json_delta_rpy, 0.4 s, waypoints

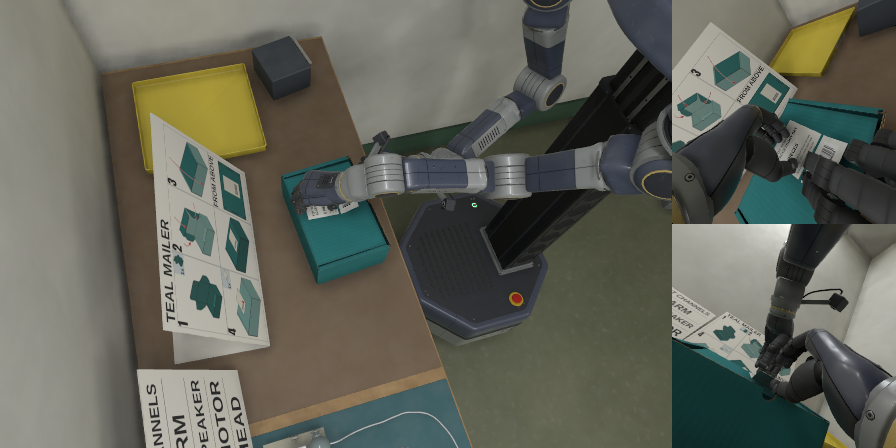R 493 -17 122, 94 5 -34, 34 2 94, 26, tips 16 24 125, 24 65 125, 6 65 125, -10 40 66, -21 39 59. L 572 -17 103, 2 -2 -100, -82 57 -3, 34, tips 15 -21 124, 21 -70 125, 4 -70 124, -13 -72 122, -27 -74 109. Base. Camera 735 460 1058, -17 -39 -90, -96 28 6

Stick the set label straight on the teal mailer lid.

{"right": {"position": {"x": -16.9, "y": -0.4, "z": 0.7}, "rotation": {"roll": 0.0, "pitch": 0.2, "yaw": 0.1}, "grip": 0.24, "thumb": {"thumb_x": -2.3, "thumb_y": 2.5, "thumb_z": -0.7}, "index": {"index_x": 0.0, "index_y": 0.1, "index_z": 0.0}, "middle": {"middle_x": 0.0, "middle_y": -0.3, "middle_z": 0.0}, "ring": {"ring_x": 0.0, "ring_y": 0.0, "ring_z": 0.5}, "little": {"little_x": 0.2, "little_y": 0.0, "little_z": 0.1}}, "left": {"position": {"x": -2.5, "y": 1.9, "z": -16.1}, "rotation": {"roll": 0.5, "pitch": 0.6, "yaw": -0.1}, "grip": 0.20, "thumb": {"thumb_x": -0.1, "thumb_y": -6.8, "thumb_z": -1.0}, "index": {"index_x": -0.1, "index_y": 1.2, "index_z": 0.0}, "middle": {"middle_x": 0.0, "middle_y": -0.9, "middle_z": 1.0}, "ring": {"ring_x": 0.0, "ring_y": -0.2, "ring_z": 0.0}, "little": {"little_x": 0.4, "little_y": -0.4, "little_z": -0.2}}, "base": {"forward": 0.1, "left": -0.2, "turn_left": 0.0}}
